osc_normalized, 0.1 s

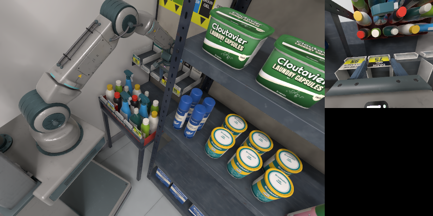R 655 -180 349, 9 -4 -100, 31 95 -1, 71. Base. Camera -118 -442 1000, 63 20 -75, 45 -88 14

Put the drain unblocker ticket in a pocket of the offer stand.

[0.000, 0.000, 0.000, 0.000, 0.000, 0.000, -0.44, 0.000, 0.000, 0.000]
